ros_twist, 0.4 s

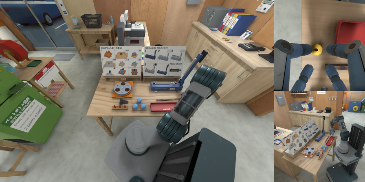R -80 -538 60, 1 1 -100, 100 -3 1, 46, tips 0 -33 157, 32 0 158, 0 32 158, -32 0 157. Base. Head -52 50. Camera -13 102 745, 40 -50 -77, -78 -62 0

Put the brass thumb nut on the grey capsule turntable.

twist: {linear: {x: -0.019, y: -0.008, z: -0.037}, angular: {x: 0.00, y: 0.00, z: 0.00}}
gripper: {position: 0.046}
thumb: {thumb_x: 0.000, thumb_y: 0.000, thumb_z: 0.000}
index: {index_x: 0.000, index_y: 0.000, index_z: 0.000}
middle: {middle_x: 0.000, middle_y: 0.000, middle_z: 0.000}
ring: {ring_x: 0.000, ring_y: 0.000, ring_z: 0.000}
cmd_vel: {linear: {x: 0.000, y: 0.000}, angular: {z: 0.000}}
head: {pan: 0.00, tilt: 0.00}
